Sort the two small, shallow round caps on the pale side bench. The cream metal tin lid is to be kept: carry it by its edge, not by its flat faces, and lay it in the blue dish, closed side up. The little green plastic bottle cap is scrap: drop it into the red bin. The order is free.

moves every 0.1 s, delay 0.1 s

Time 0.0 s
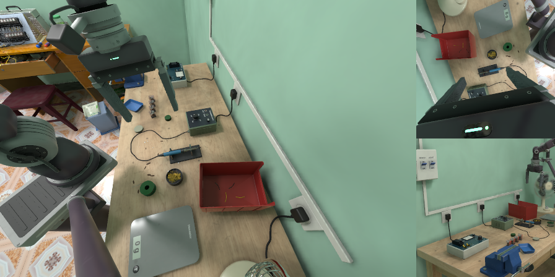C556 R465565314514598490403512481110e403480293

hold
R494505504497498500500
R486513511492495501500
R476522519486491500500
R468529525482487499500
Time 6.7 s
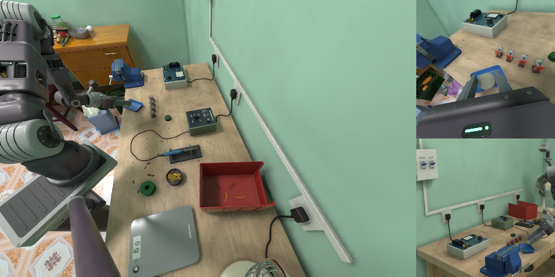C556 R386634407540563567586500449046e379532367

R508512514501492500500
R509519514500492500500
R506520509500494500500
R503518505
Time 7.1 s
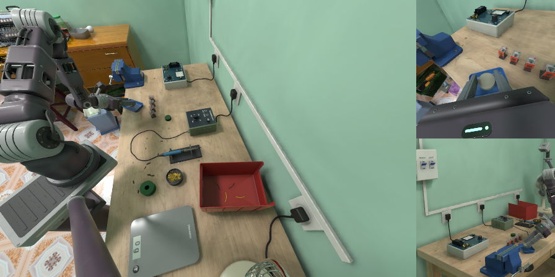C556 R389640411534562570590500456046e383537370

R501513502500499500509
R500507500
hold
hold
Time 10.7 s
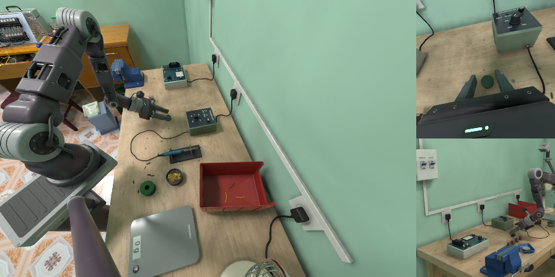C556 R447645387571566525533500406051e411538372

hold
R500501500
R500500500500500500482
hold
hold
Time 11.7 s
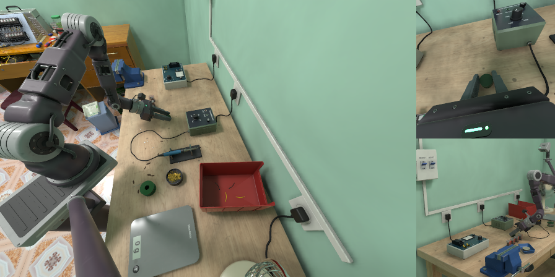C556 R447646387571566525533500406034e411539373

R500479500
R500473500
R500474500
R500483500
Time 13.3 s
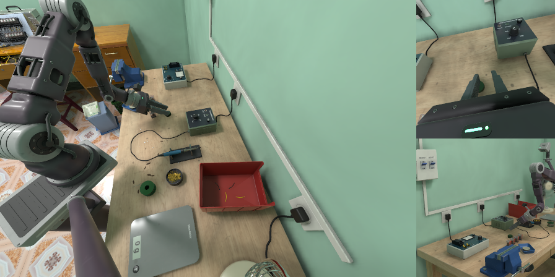C556 R447635388571566525533500406043e410528368

R496512518
R498518512
R499521506
R499520502
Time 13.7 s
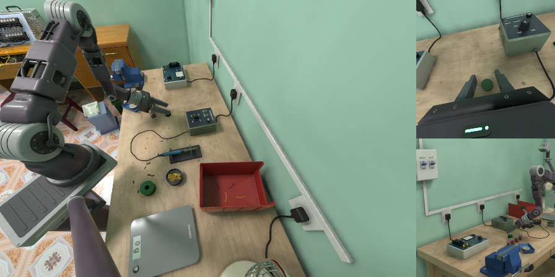C556 R446640395572565525533500405051e408536372

R499516501
R500509500
hold
hold
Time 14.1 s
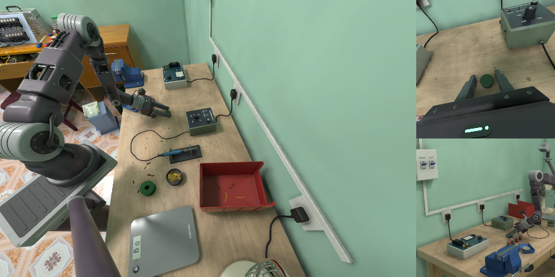C556 R445646395572565525533500406051e408540373

R500500500500500500482
hold
hold
hold
hold
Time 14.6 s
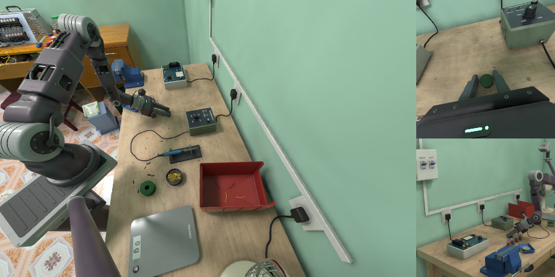C556 R445646395572565525533500406034e408540373

hold
R500498500
R500489500
R500479500
R500472500
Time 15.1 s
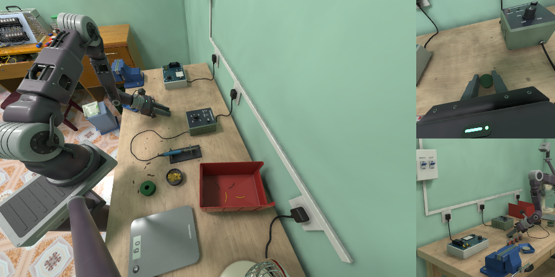C556 R445643395572565525533500406034e408536372

R500473500
R500483500
R500494500
R500499500500500499500
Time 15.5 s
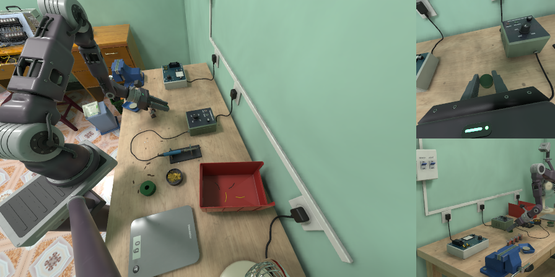C556 R445635395572565525533500406034e408529369

hold
hold
R503488498500502500500
R507475494500504500500
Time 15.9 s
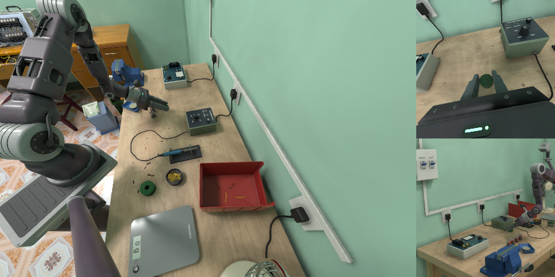C556 R445634395572565525533500406034e407528369

R519467484500510500500
R533466472500516500500
R544468463500521499500
R548471458500523499500
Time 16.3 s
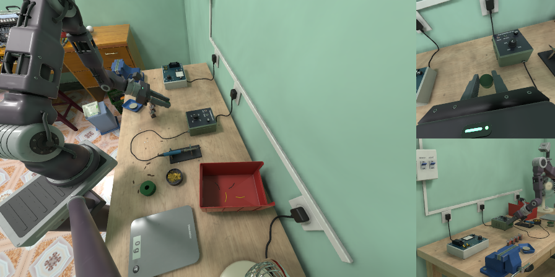C556 R454621387575565514518500402034e412516361

R551473455500523499500
R549474455500522499500
R549474455499520498500
R548475454499519498500
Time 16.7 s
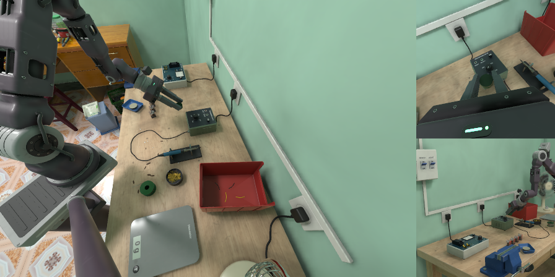C556 R474611369576565491487501401034e420507352

R547477450499517498500
R544479448500515499500
R542481446499513499500
R539484444499512499500
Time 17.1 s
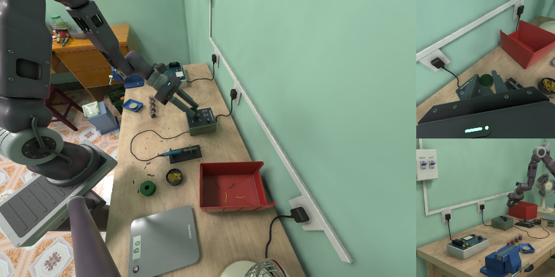C556 R492601349572564474465500406034e429502342

R535488441499512498500
R531492438499512498500
R527495434499514498500
R523498434500514499500
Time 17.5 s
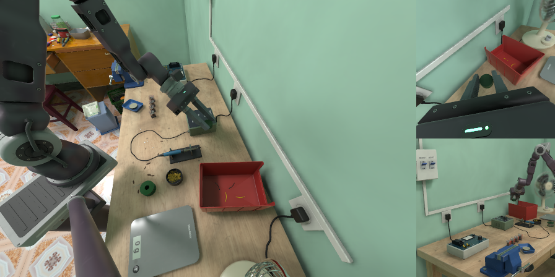C556 R506597325568562461450500413034e437499333

R521502434500515499500
R521507435499516499500
R520519442499515500500
R518530452499512500500
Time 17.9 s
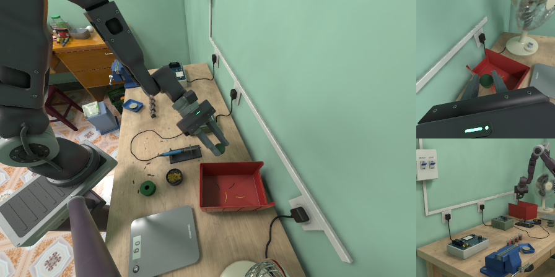C556 R513598302560562449435500424034e445501328

R515537466500509500500
R512538479500505500500
R508533488500503500500
R506525493
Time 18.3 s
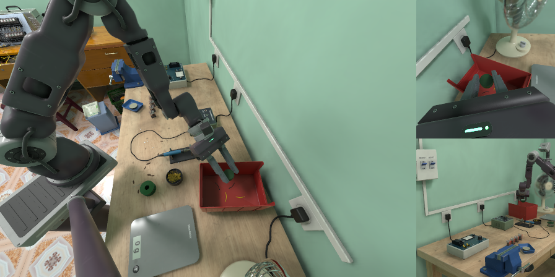C556 R519611286552561441425500434034e459512326

R503515497500501500500
R501506499
hold
hold
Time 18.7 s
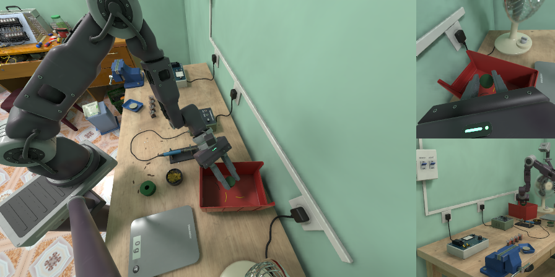C556 R521618284551561440424500435034e464518326

hold
R500500500500500500520
hold
hold
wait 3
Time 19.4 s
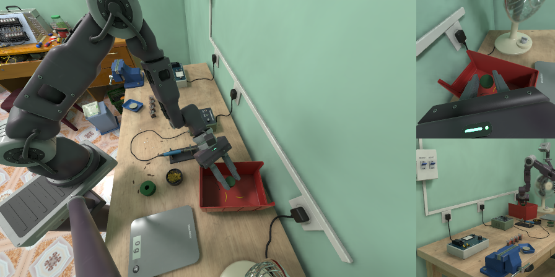C556 R521618284551561440424500435049e464518326

R500494500
R500482500
R498469502501500500521
R495458506
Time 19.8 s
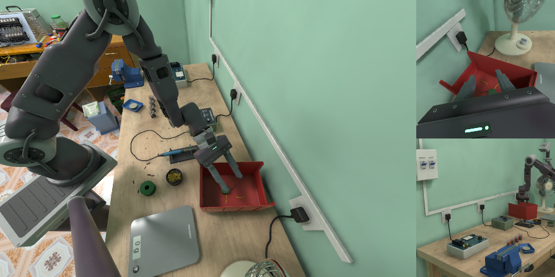C556 R521613284551561440424500435065e460513325

R490456511
R485460517
R483469519
R484476518
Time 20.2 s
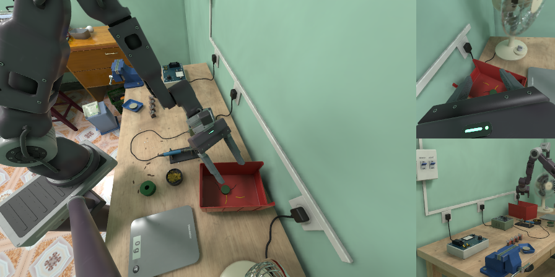C556 R517599288551562441424500435075e450503325

R489485513
R495493506499500500500
hold
R500500500
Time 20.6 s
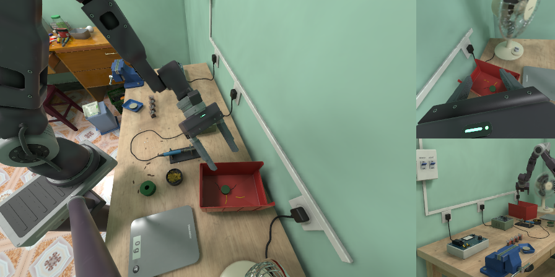C556 R513592294551562440424500435075e443498326

hold
hold
hold
hold
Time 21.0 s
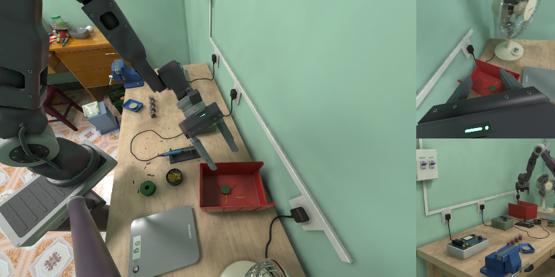C556 R513592294551562440424500435075e443499326

hold
hold
hold
hold
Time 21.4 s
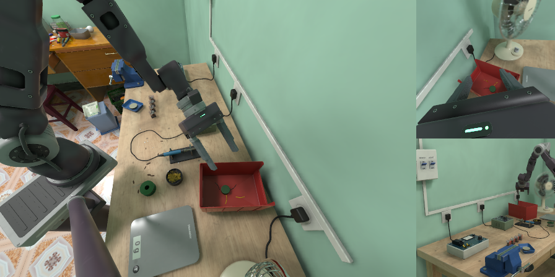C556 R513592294551562440424500435075e443499326

done
